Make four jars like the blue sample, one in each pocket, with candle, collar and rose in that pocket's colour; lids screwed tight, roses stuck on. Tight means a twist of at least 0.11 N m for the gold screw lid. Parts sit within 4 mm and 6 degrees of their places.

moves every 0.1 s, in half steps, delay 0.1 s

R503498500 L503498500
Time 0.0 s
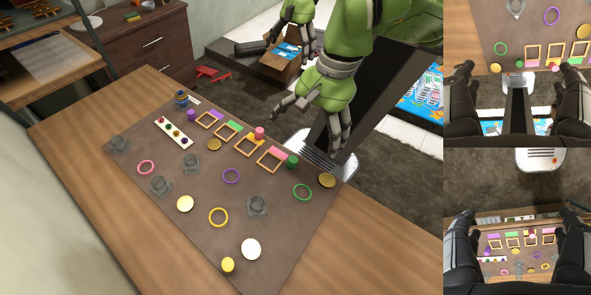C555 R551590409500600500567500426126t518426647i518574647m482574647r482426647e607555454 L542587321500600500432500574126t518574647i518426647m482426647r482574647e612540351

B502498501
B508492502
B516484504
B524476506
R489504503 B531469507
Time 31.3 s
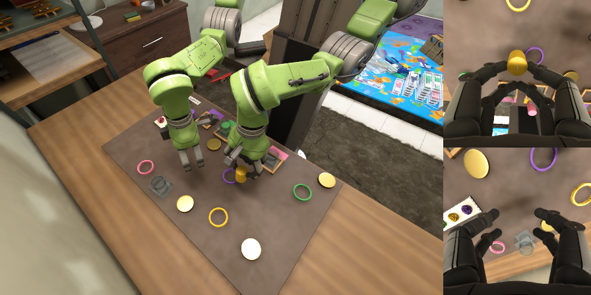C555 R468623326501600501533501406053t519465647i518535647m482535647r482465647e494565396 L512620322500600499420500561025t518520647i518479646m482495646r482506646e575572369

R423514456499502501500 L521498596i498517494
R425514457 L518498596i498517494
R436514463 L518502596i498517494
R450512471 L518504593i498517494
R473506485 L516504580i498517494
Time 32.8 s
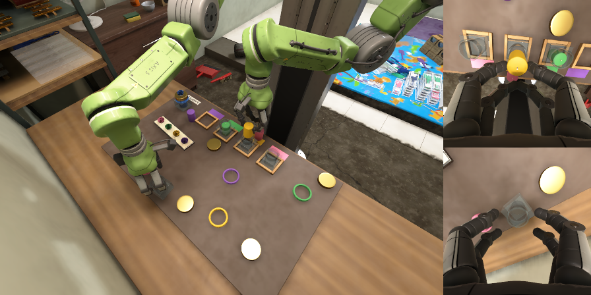C555 R447628314500600500532500405053t519465647i518535647m482535647r482465647e482551382 L519620357500600500420500560025t518520647i518479646m482495646r482506646e592574378

Li497517494
Li497517494
Li497517494
R501510501t500505500i500495500m500495500r500506500 L500506500i497517494
R501530501 L499516501i497517494
R501540501t500506500i500495500m500495500r500506500 L499528501i497517494
R501532501t500506500i500495500m500495500r500506500 L501534501i497517494
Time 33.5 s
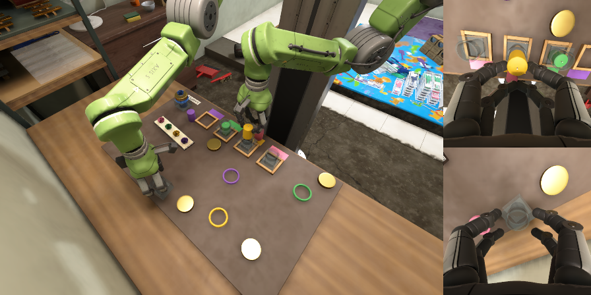C555 R447634314500600501532501405043t519471647i518530647m482530647r482471647e481550380 L519625357500600500420500561025t518520647i518479646m482495646r482506646e591575378

R501516501t500506500i500494500m500495500r500506500 L501536501i497517494
Rt500506500i500494500m500495500r500506500 L501534501i497517494
Rt500506500i500494500m500495500r500506500 L500526503i497517494
Rt500506500i500494500m500495500r500506500 Li496517494
Rt500506500i500494500m500495500r500506500 L503502503i496517494
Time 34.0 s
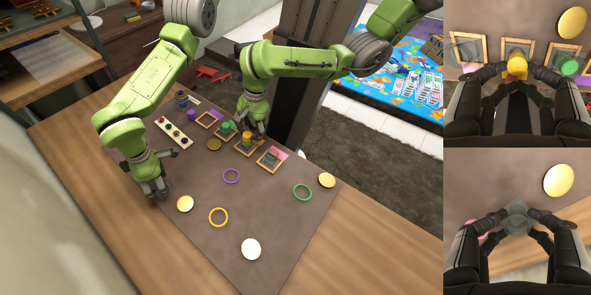C555 R447636314500600500532500405026t519480647i518522647m482523647r482479647e480549379 L519631357500600500420500560025t518520647i518479646m482495646r482506646e592577378

R500498503t500501500i500499500m500495500r500502499 Li496517494
Rt500502499i500497499m500498500r500504499 L501500501i496517494
R500498503500502500500t500507497i500490496m500492497r500510496 Li496517494
Rt500511496i500484494m500487495r500516494 Li496517495
Rt500510497i500487496m500489496r500513496 Li496517495
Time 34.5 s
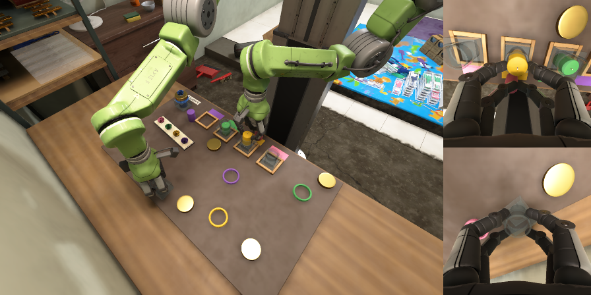C555 R446636314500600500531500405021t519483646i518520646m482520646r482482646e480548379 L519631357500600500420500560025t518521647i518479646m482495646r482506646e592577378

Rr500512496 Li496516495
R503496503t499508497 Li496517494
Ri500487496 Li496517494
Li496517494
R503486506 Lt500494498i498508498m500508497r500493497
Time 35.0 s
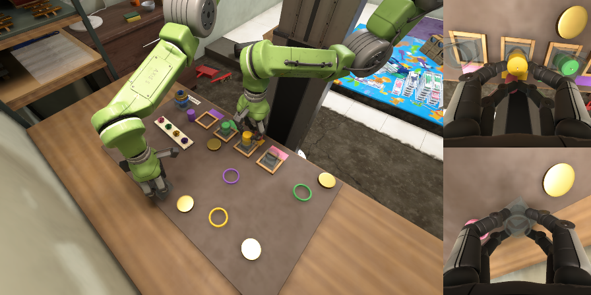C555 R447636314500600500531500405021t519483647i518520646m482520646r482482646e480549379 L519631357500600500420500560025t518521647i518479646m482495646r482506646e592577378

R506464514499500499500 L501498501t500499500i500500501m500501500r500499500
R513450532500502497500 Lt500501500i500499500m500499500r500501500
R523446556500504497500m500488496r500512496 Lt500501500i500498500m500498500r500501500
R532452576501504496500t500510496i500485495m500486495r500514495 Lt500502499i500498499m500498499r500502499
R539460586501504496500t500511496i500483494m500485495r500516494 Lt500502500i500497500m500498500r500502500
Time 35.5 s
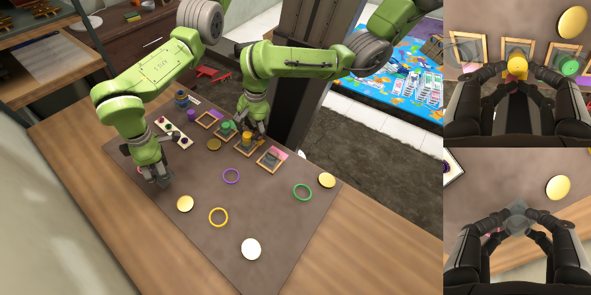C555 R452624326502600500529499404021t519483646i518520646m482520646r482482646e486561393 L519631357500600500420500560031t518524647i518477646m482493646r482509646e593577378

R539466589503506494500m500484495e532532573 L496494490t500508500i500492500m500487500r500513500e497502500
R538472590503506494500t499511496i500483494r500516494 L487484470t500512500i500487500m500476501r500522501
R536478589503504494500 L477486444t500516499i500483500m500473500r500525500
R539484591503504494500m500485494 L467496420t500515500i500483500m500477500r500523500
R539484591503504494500 L461506406t500509500i500490500m500486500
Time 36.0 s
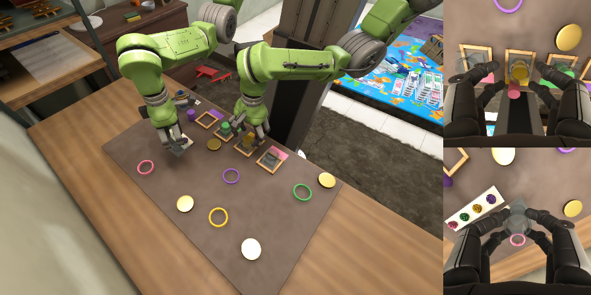C555 R461618347506600499525498403021t519483646i518520646m482520646r482482646e496569413 L514629346500600501420500560066t518541646i518459647m482465647r482534646e584577376

R539486591503504494500 L459510399t500502500i500497500
R539492591503504494500 L461512397t500498500i500502500
R541496593503504494500 L461512397
R541502593504504496500e545496577 L458516397e461496468
R541508593504504496500 L458516397e434486436
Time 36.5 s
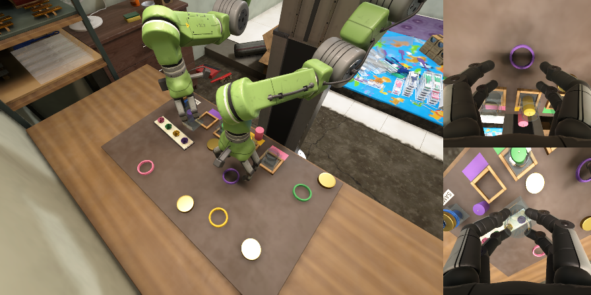C555 R472616373510600500521498402021t519483646i518520646m482520646r482482646e507571434 L502633317500600500420500560069t518542647i518457647m482459647r482542646e567575363

R538524587503504494500 L458516397e431476430
R533544577503504494500 L456516396
R525558555 L461518406
R513562527501502499500 L468514421
R506548508501502499500 L480510446
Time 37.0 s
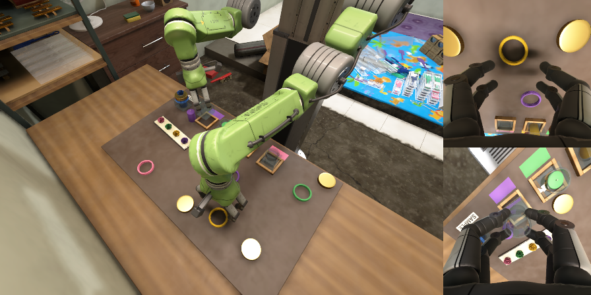C555 R478629387513599501519498402021t519483646i518520646m482520646r482482646e517576448 L492638292501600501420500560069t518542647i518458647m482459647r482542646e550567344

R501522501 L490504476
hold
R503498503
hold
hold
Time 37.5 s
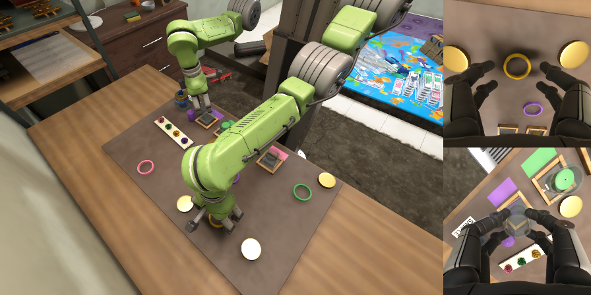C555 R478630387513599501518498402021t519483646i518520646m482520646r482482646e517577448 L492638291500600500420500560069t518542647i518458647m482459647r482542646e548566342

hold
R501498499
hold
hold
R501498501
hold
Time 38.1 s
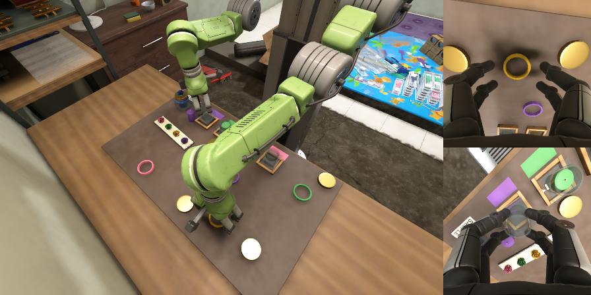C555 R478630387513599501518498402021t519483646i518520646m482520646r482482646e517577448 L491638291500600500420500560069t518542647i518458647m482459647r482542646e548566342

R501500501 L501502501t500497500i500503500m500503500r500497501
R501506501500498500500 L501522501t500495500i500505500m500505500r500495501
R500512500499496501500 L503542503t500495500i500505500r500495500
R492510500 L503540503t500495500i500505500m500505500r500495500
R487504502 L501524501t500495500i500505500m500505500r500495500
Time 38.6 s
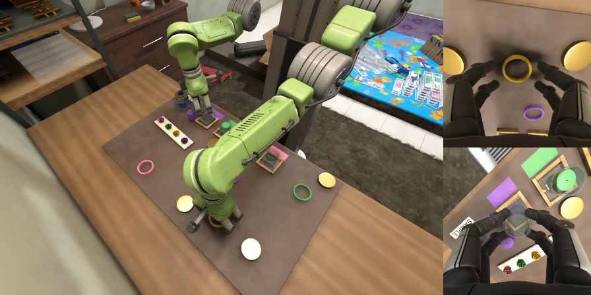C555 R478632387513599501520498402021t519483646i518520646m482520646r482482646e516577447 L492644291501600500420500561059t518537647i518462647m482463647r482537647e547566342

R496502501499500507500 L501510501t500495500i500505500m500505500r500495500
R504502501499500516500 Lt500495500i500505500m500505500r500495500
R510506501499500518500 Lt500495500i500505500m500506500r500495500
R510508501499500518500 Lt500495500i500505500m500506500r500495500
R508510500 Lt500495500i500505500m500506500r500494500
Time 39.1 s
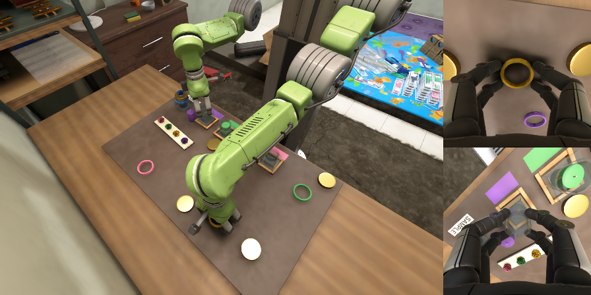C555 R478634387504600500521500402021t519483646i518519646m482520646r482482646e518578451 L492646291500600500420500560044t518529647i518469647m482470647r482530647e547566342

R508510500 Lt500499500i500505500m500501500r500494500
R506506500 Lt500498499i500502499m500503499r500498499
L501500501t500493498i500509498m500510497r500492498
Lt500489497i500515496m500516495r500486496
Lt500487497i500518495m500519495r500483495
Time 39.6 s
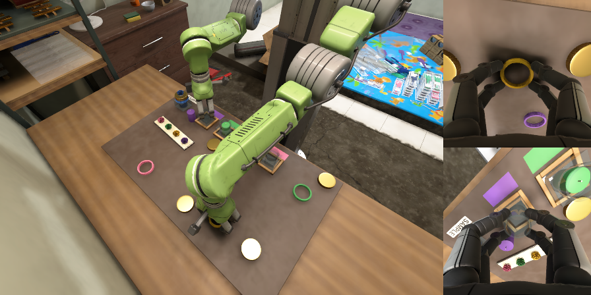C555 R479636387501600500521500402021t519483646i518519646m482520646r482482646e519578453 L491646291500600500420500560040t519527647i518472647m482473646r482527647e547566342

Lm500518495r500483495
Lm500517495
L503498500t500488496
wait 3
Rt500506498i500491498m500492498r500508498 L506476511501496501500
Rt500501500i500499500m500499500r500501500 L513454527503494500500
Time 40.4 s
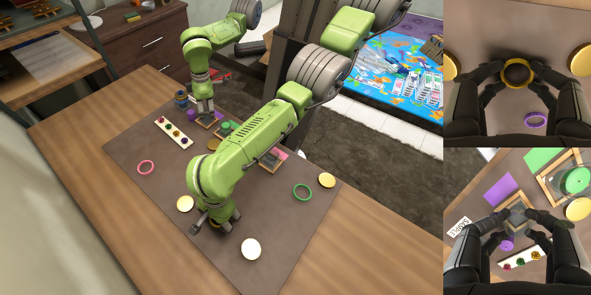C555 R479636387500600500521500402021t519483647i518520646m482520646r482482647e519578453 L492645292500600500420500560039t519527646i518472646m482474646r482527646e548567342

R501496501t500499500i500501500m500501500r500499500 L523446553504492499500
Rt500499500i500501500m500501500r500499500 L532452579507490499500
Rt500498499i500502499m500502499r500498499 L538462596507490499500
R501494501t500497499i500502499m500502499r500498499 L539468600507488499500
R501478501t499490500i500509500m500509500r500491500 L541472601507488499500
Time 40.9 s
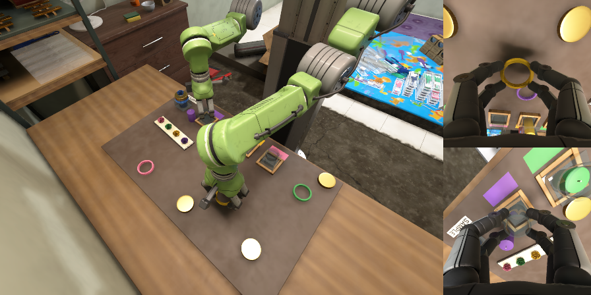C555 R479635387500600500520500402027t519479646i518523646m482523646r482478646e519578453 L500633311500600504415498552039t519527646i518472646m482474646r482527646e561573356

R496462501499498501500t499487500i500512500m500512501r500487500 L541476601508490497500
R476458502500494500500i500509500m500509500r500490500 L542480603507490496500
R453464505500490500500t500496500i500504500m500504500r500495500 L542484603507490496500
R436484505500488500500t500499500 L541488604508490497500
R429504506501490501500 L541492601508488497500
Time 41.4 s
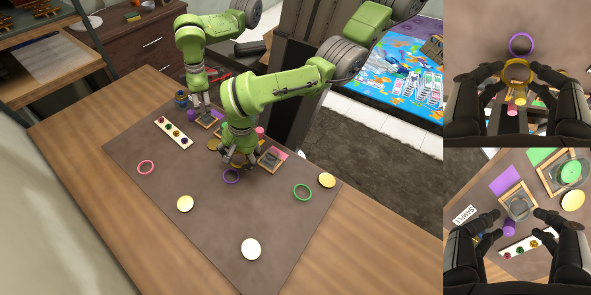C555 R472627388500600499526499403050t518467646i518533646m482533646r482467647e517576448 L509628335501600509411497545039t519527646i518472646m482474646r482527646e576576370

R438516506501490501500 L536500589508488497500
R453518505501490501500 L529506570507490496500
R476512502 L516506541
R492504500499498501500 L507502515503498500500
hold
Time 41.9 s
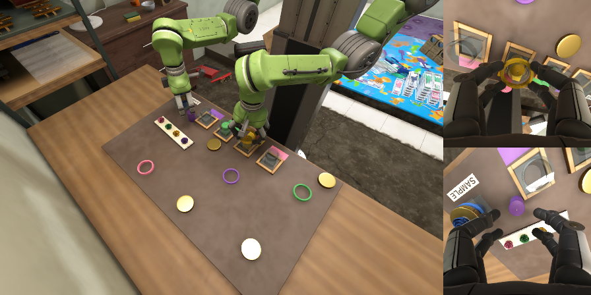C555 R460630388500600500533500406050t518467646i518533646m482533646r482467647e513577443 L516628352502599513407497538039t519527646i518472646m482474646r482527646e584577376

hold
hold
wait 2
R503498503
hold
hold
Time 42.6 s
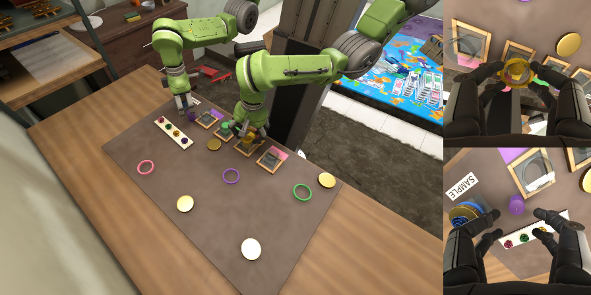C555 R460630388500600500533500406050t518467646i518533646m482533646r482467647e514577443 L516629352502599514407496537039t519527646i518472646m482474646r482527646e584577376

hold
R501522501t500505500i500495500m500495500r500505500 L501508501
R501544501 L500514503
R501542501t500505500i500495500m500495500r500505500 L501512507
R500524500t500505500i500495500m500495500r500505500 L502504510497500500500
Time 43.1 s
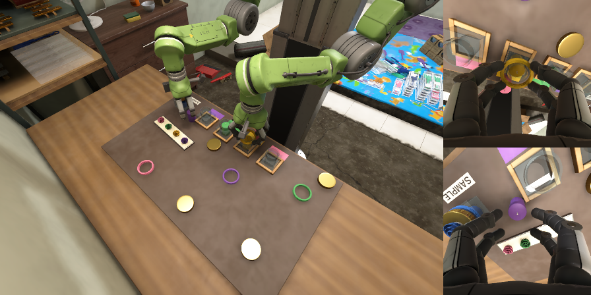C555 R460637389500600500533500406041t518472646i518529646m482529646r482472647e514579444 L516631353502599514407496537039t519527646i518472646m482474646r482527646e585578376

Rt500505500i500495500m500495500r500505500 L503502508492500500500
R501502501t500505500i500495500m500495500r500505500 L504504507484500502500
Rt500505500i500495500m500495500r500505500 L504508507483500503500
Rt500505500i500495500m500496500r500505500 L501512504483500503500
Rt500500501i500500501m500496500r500505500 L500520500489500503500
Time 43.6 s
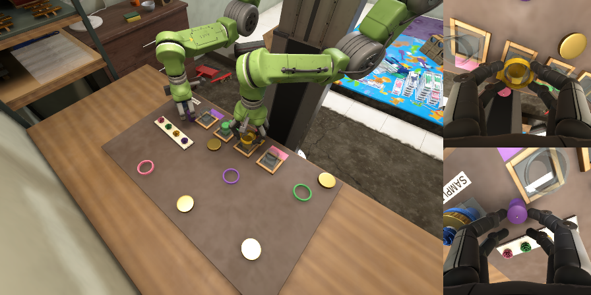C555 R460638389500600500533500406028t518479647i518523647m482521646r482480647e514579444 L516633354500600501407500538039t519527646i518472646m482474646r482527646e589579377

Rt500499500i500501500m500496500r500505500 L501524499t499488497i501517495m501517495r501483495
Rm500496500r500505500 L501518499i501517495m501517495r501483495
Ri500500499m500496500r500505500 Li501517495m501517495r501483495
Rm500496500r500505500 Li501517495m501517495r501483495
Rm500496500r500505500 L501498501i501517495m501517496r501483495
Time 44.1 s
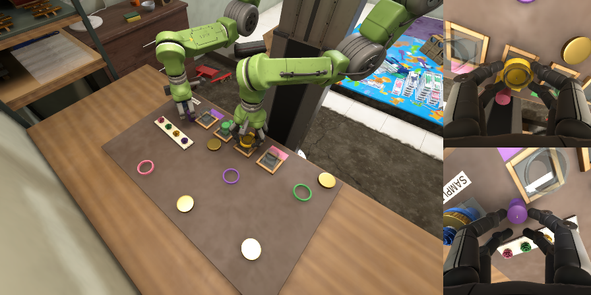C555 R460638389500600500533500406030t518478647i518524647m482515646r482487647e514579444 L516636353500600500407500538039t518527646i518472646m482474646r482527646e589580378

Rm500496500r500505500 Li501517495m501517496r501483495
Rm500495500r500505500 Li501517495m501517495r501483495
Rm500495500r500505500 Li501517495m501517495r501483495
Rm500495500r500506500 Li501517495m501517495r501483495
Rm500495500 Li501517495m501517495r501483495
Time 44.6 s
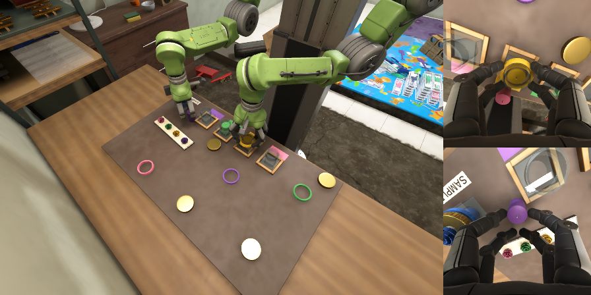C555 R460638389500600500533500406030t518478647i518524646m482509647r482493647e514579444 L516636353500600500407500538039t518527646i518472646m482474647r482526646e589580378

Rm500495500 Li501517495m501517495r501483495
Rt500504499i500496499m500496498r500505497 Lt500491498i501513497m501513497r501487497
Rt500509498i500489497m500490495r500512494 L501498501t500497499i500504499m500504499r500496499
R501496501t500513496i500483495m500484492r500518491 Lt500501500i500499500m500499500r500501500
R503480500500498500500i500483494m500484492r500517491 Lt500501500i500499500m500499500r500501500
R503462500i500482494m500483492r500517491e499484499 Lt500502500i500499500m500499500r500502500e500502500
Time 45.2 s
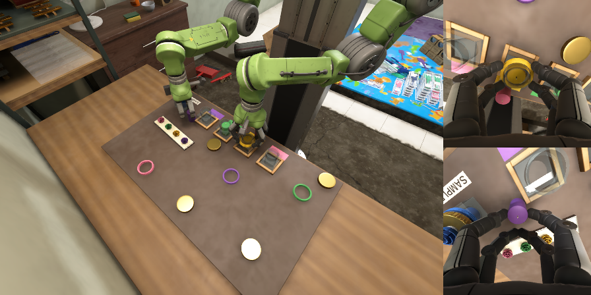C555 R460636388500600500533500406026t518480646i518522646m482507646r482496646e514579444 L516636354500600500407500538043t519529647i518470647m482472647r482528647e589580378

R506444500500496500500 Lt500502500i500498500m500498500r500502500
R511436500500492500500 L501494501t500505500i500495500m500494500r500505500
R521434496500492500500t500512496i500483495 L501478501
R532438493501492499500 L506460506500498500500t500502500i500498500
R547454490501492499500 L519458521499494499500m500499500
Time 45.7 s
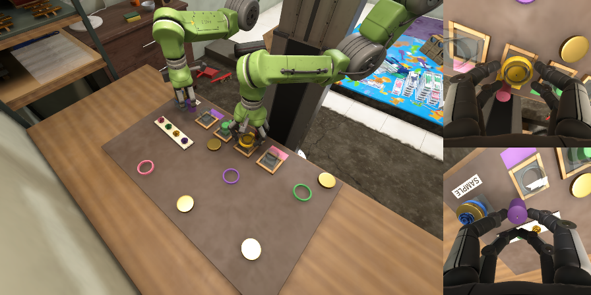C555 R465620387500600500539500408025t518480647i518522646m482507646r482496646e514574444 L517631354500600500407500537051t519534647i518466647m482466647r482533647e589579378

R558472489500490500500 L536468541499490499500
R555496489500492500500 L546486553500488500500
R541512492500492500500 L550502557500488500500
R523514497 L544512552501490499500
L534516539501490499500
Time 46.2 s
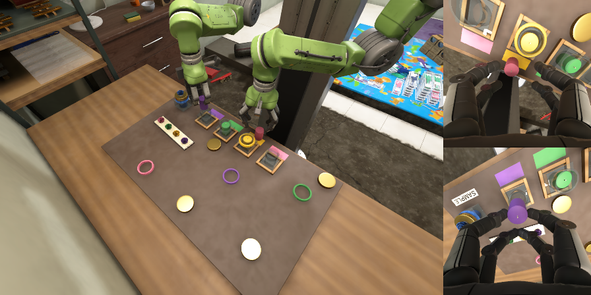C555 R475620385499600500545500411025t518480647i518522646m482507646r482496646e516574448 L527629366500600499404500528051t519533647i518466647m482466647r482533647e602578379

L519512521
L506504508
hold
hold
hold
hold
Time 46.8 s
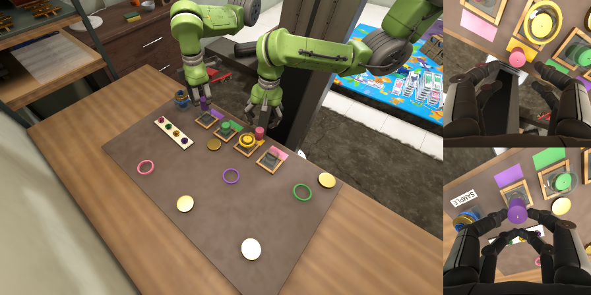C555 R475620385500600500545500411025t518480647i518522646m482507646r482496646e516574448 L530630369500600500403500526051t519533647i518466647m482466647r482533647e605577379

R501510501 L500522500t500495500i500505500m500505500r500495500
R500524500 L500544500
R500534500 L500542500t500495500i500505500m500505500r500495500
R500536500 L500524500t500495500i500505500m500506500r500495500
R501536501 L500510500t500495500i500505500m500506500r500495500
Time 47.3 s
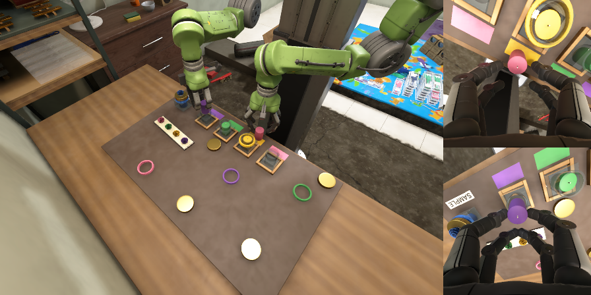C555 R475627385500600500545500411025t518480647i518522646m482507646r482496646e517576449 L530638369501600500403501526039t519527647i518472647m482472647r482528647e605579379

R501530501 Lt500495500i500505500m500506500r500495500
R501518501 L501500501t500495500i500505500m500506500r500495500
Lt500495500i500505500m500506500r500495500
Lt500495500i500505500m500506500r500495500
Lt500501500i500500499m500506500r500495500
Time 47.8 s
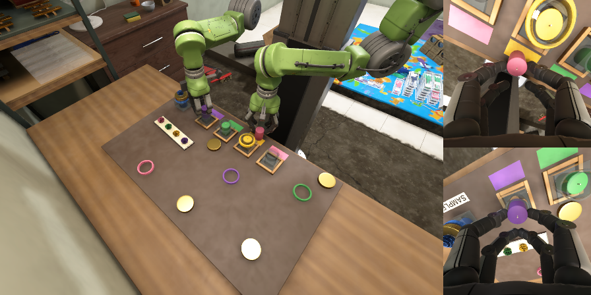C555 R475631385500600500545500411025t518480647i518522646m482507646r482496646e517577449 L530638369500600500403500526028t519521647i518477647m482481647r482520647e606579379

Lm500506500r500495500
Lm500506500r500495500
Lt500499500m500506500r500495500
Li500499501m500506500r500495500
Lm500506500r500495500
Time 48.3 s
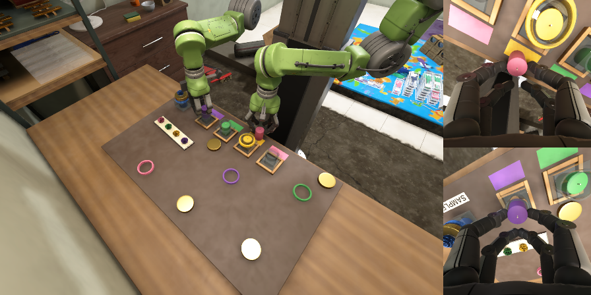C555 R475631385500600500545500411025t518480647i518522646m482507646r482496646e517577449 L530638369500600500403500526030t519522647i518476647m482491647r482512647e606579379

Lm500506500r500495500
Lr500495500
Lr500495500
Lt500496499i500505499m500505498r500496498
Lt500491497i500512496m500512494r500490495
Lt500498499i500502499m500504498r500497499
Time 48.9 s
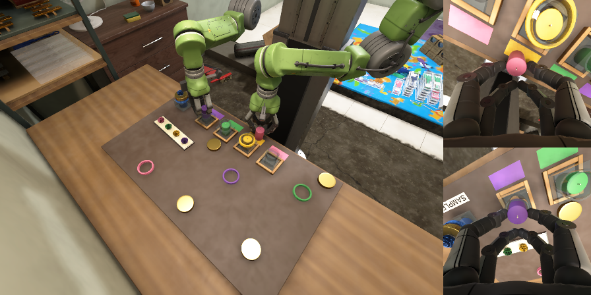C555 R475631385500600500545500411025t518480647i518522646m482507646r482496646e517577449 L530638369500600500403500526028t519520647i518477647m482495647r482508647e606579379

Lt500495498i500508498m500509496r500491497
R500500500 Lt500490497i500514496m500515493r500485494
Lt500488496i500518494m500518491r500481491
Lr500482491
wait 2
Rt500506498i500491497m500492496r500509496 L501478499501490501500
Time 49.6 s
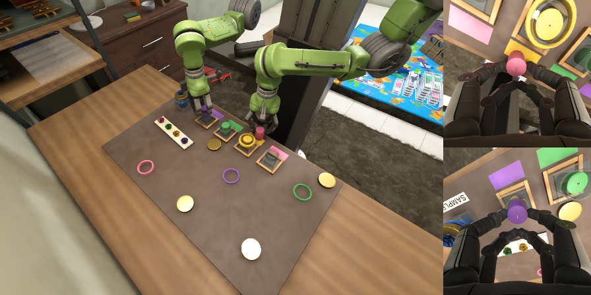C555 R475631385500600500545500411025t518480647i518522646m482507646r482496646e517577449 L530638369500600500403500526026t519519646i518478646m482496647r482507647e606579379

Rt500501500i500499500m500499500r500501500 L500458494500480500500
R500498500t500499500i500501500m500501500r500499500 L501444482500470500500
Rt500499500i500502500m500501500r500498500 L502440469500464500500
Rt500498500i500502500m500502500 L502444452500460500500
R499498499500498500500t500497500i500502500m500502500r500498500 L502452441499458499500
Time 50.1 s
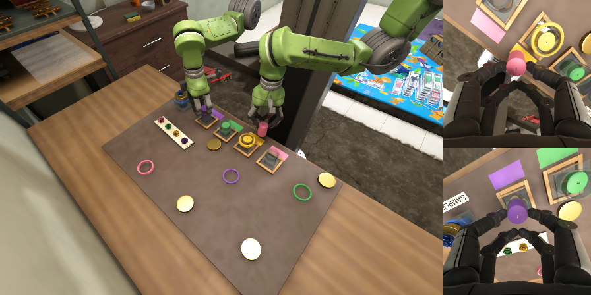C555 R475631385500600500545500411031t518477647i518524647m482510647r482494647e517577449 L530624361499600501400500494026t519519646i518478646m482496647r482507647e603577381

R489486486500490500500t500492500i500508500m500512500r500488500 L503464431499458499500
R471478469500480500500t500488500i500513500m500521500r500477500 L503474425499460499500
R453484448500472500500t500484500i500516500m500524500r500472500 L503484422499460499500
R438498431500470500500t500484500i500517500m500523500r500475500 L502492424499460499500
R430508420500470500500t500490500i500511500 L502502435500460500500
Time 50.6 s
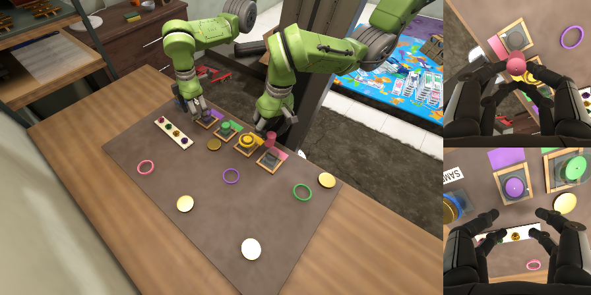C555 R464628373500600500563500422071t518457647i518544647m482537647r482463647e509576437 L531619341500600501409500458026t519519646i518478646m482496647r482507647e594576381

R428512419500468500500t500497499i500504499 L502510449500456500500
R427514420499468501500t500502500i500499500 L501508473499436499500
R428516422499468501500t500502500i500497500 L501502493499412499500
R430518423499468501500i500497500 L503498503497398500500
R430518423499468501500 L503498503497396500500
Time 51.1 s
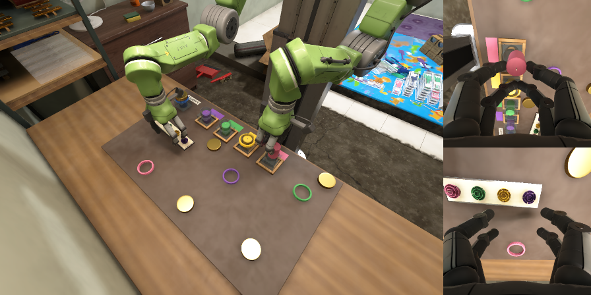C555 R446633354501600501581500441070t518457647i518544647m482542647r482459647e492572415 L531620336500600500451500413026t519519646i518478646m482496647r482507647e591579380

R428520422497470503500 L501500501499396499500
R431520422497470503500i500499500 L499500501500404500500
R440520433497468503500 L500500503500438500500
R453514448497470500500
R474508472497482500500
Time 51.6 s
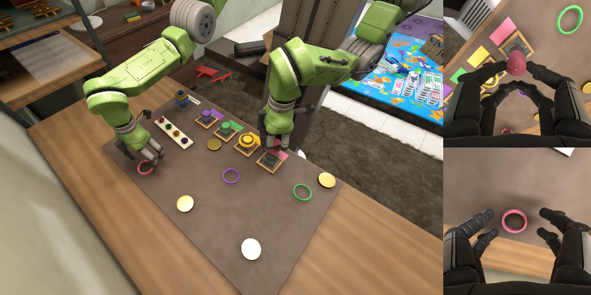C555 R430638335501600501594499466069t518457647i518542647m482542647r482459647e475558394 L531620336500600500514499401026t519519646i518478646m482496647r482507647e590581380

hold
R503500503 L503498503501500501500
hold
hold
R500524500t500503500i500497500m500497500r500503500 L499512499
